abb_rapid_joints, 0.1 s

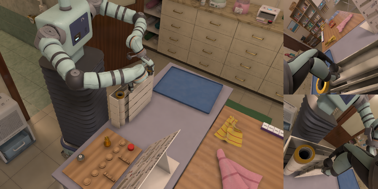R joints 68 48 -63 78 151 -104 -56, 452 -153 1098, 0 1 -100, -62 78 1, 21, tips 13 16 104, 13 63 106, 6 36 62. L joints 72 30 -68 99 73 -104 115, 495 12 1098, 0 -1 -100, -100 -2 0, 22, tips 13 -16 104, 12 -63 106, 5 -37 62. Torso joints 407. Base. Camera 821 -1034 1968, -23 68 -69, 93 36 4
T_ROB_R: MoveAbsJ [67.8,48.1,-63.4,78.0,150.8,-104.2,-56.2], vmax, fine, tool0;
T_ROB_R: g_MoveTo 21.4;
T_ROB_R: Set_thumb [12.9,15.5,104.3];
T_ROB_R: Set_index [12.6,62.8,105.6];
T_ROB_R: Set_middle [5.7,36.3,62.0];
T_ROB_L: MoveAbsJ [71.7,30.4,-68.1,98.9,73.0,-104.2,114.7], vmax, fine, tool0;
T_ROB_L: g_MoveTo 21.6;
T_ROB_L: Set_thumb [13.0,-15.6,104.5];
T_ROB_L: Set_index [12.4,-63.2,105.7];
T_ROB_L: Set_middle [5.0,-36.5,62.0];
Set_torso [406.6];
Set_base [0.0,0.0,0.0];

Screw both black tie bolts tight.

T_ROB_R: MoveAbsJ [71.8,42.6,-66.4,71.0,158.3,-119.9,-63.4], vmax, fine, tool0;
T_ROB_R: g_MoveTo 14.8;
T_ROB_R: Set_thumb [12.9,22.5,104.3];
T_ROB_R: Set_index [12.6,56.8,105.6];
T_ROB_R: Set_middle [5.7,36.3,62.2];
T_ROB_L: MoveAbsJ [75.0,25.4,-70.3,94.1,82.0,-120.1,139.5], vmax, fine, tool0;
T_ROB_L: g_MoveTo 15.3;
T_ROB_L: Set_thumb [12.0,-20.6,104.5];
T_ROB_L: Set_index [12.4,-56.2,105.7];
T_ROB_L: Set_middle [4.9,-36.7,62.3];
Set_base [0.0,0.1,0.0];
